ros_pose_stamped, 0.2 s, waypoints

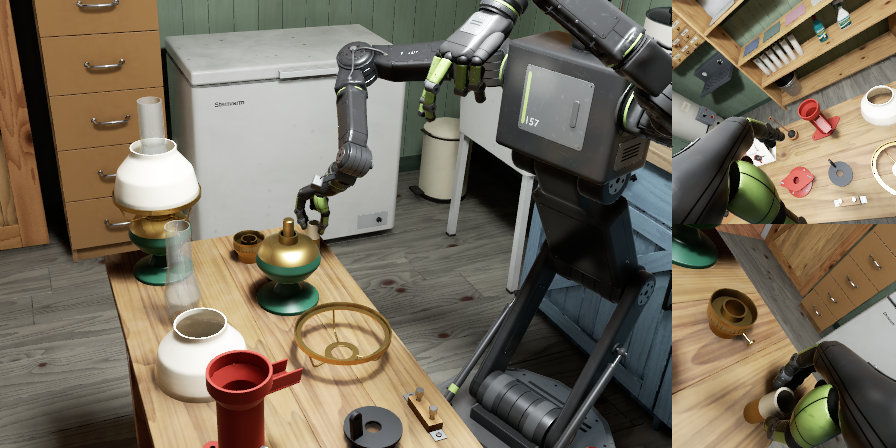R 428 -379 80, 0 2 -100, 18 -98 -2, 31, tips 15 22 124, 24 68 126, 6 69 125, -10 40 66, -21 39 60. L 563 125 559, 0 0 -100, -100 0 0, 96, tips 15 12 123, 23 -106 124, 6 -106 125, -10 -40 66, -21 -39 60. Base. Camera 1408 846 939, -57 -67 -48, -77 64 4
right_pose: {position: {x: 0.4278, y: -0.3793, z: 0.0797}, orientation: {x: -0.996, y: -0.090, z: 0.001, w: 0.008}}
right_gripper: {position: 0.0310}
right_thumb: {thumb_x: 0.0153, thumb_y: 0.0224, thumb_z: 0.1245}
right_index: {index_x: 0.0237, index_y: 0.0676, index_z: 0.1255}
right_middle: {middle_x: 0.0059, middle_y: 0.0692, middle_z: 0.1250}
right_ring: {ring_x: -0.0097, ring_y: 0.0401, ring_z: 0.0662}
right_little: {little_x: -0.0214, little_y: 0.0389, little_z: 0.0596}
left_pose: {position: {x: 0.5625, y: 0.1249, z: 0.5593}, orientation: {x: 0.707, y: -0.707, z: -0.001, w: 0.000}}
left_gripper: {position: 0.0960}
left_thumb: {thumb_x: 0.0151, thumb_y: 0.0123, thumb_z: 0.1230}
left_index: {index_x: 0.0232, index_y: -0.1055, index_z: 0.1243}
left_middle: {middle_x: 0.0059, middle_y: -0.1062, middle_z: 0.1253}
left_ring: {ring_x: -0.0097, ring_y: -0.0400, ring_z: 0.0659}
left_little: {little_x: -0.0210, little_y: -0.0393, little_z: 0.0595}
base: {forward: 0.0000, left: 0.0000, turn_left: 0.000}

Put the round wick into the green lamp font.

right_pose: {position: {x: 0.4279, y: -0.3794, z: 0.0798}, orientation: {x: -0.996, y: -0.090, z: 0.001, w: 0.008}}
right_gripper: {position: 0.0225}
right_thumb: {thumb_x: 0.0153, thumb_y: 0.0274, thumb_z: 0.1245}
right_index: {index_x: 0.0237, index_y: 0.0616, index_z: 0.1255}
right_middle: {middle_x: 0.0059, middle_y: 0.0652, middle_z: 0.1250}
right_ring: {ring_x: -0.0097, ring_y: 0.0402, ring_z: 0.0669}
right_little: {little_x: -0.0211, little_y: 0.0389, little_z: 0.0590}
left_pose: {position: {x: 0.5628, y: 0.1249, z: 0.5592}, orientation: {x: 0.707, y: -0.707, z: 0.000, w: 0.000}}
left_thumb: {thumb_x: 0.0150, thumb_y: 0.0120, thumb_z: 0.1231}
left_index: {index_x: 0.0231, index_y: -0.1056, index_z: 0.1242}
left_ring: {ring_x: -0.0097, ring_y: -0.0400, ring_z: 0.0656}
left_little: {little_x: -0.0208, little_y: -0.0393, little_z: 0.0595}
